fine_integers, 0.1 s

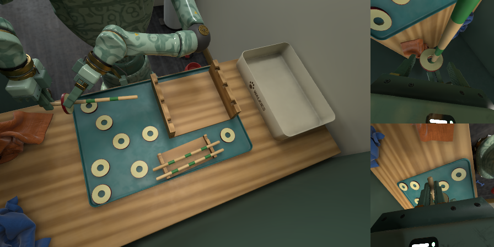R 500 -248 988, 25 -5 -97, -95 17 -25, 10. L 502 -175 994, 32 -78 -54, 74 -15 66, 80. Base. Camera 843 -2 1527, -28 22 -93, 34 93 12
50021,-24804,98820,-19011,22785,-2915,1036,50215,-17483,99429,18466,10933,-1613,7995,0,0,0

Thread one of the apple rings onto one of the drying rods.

50002,-24788,98849,-19006,22784,-2915,46,48495,-15406,100797,19306,9903,-966,7995,3,-7,5
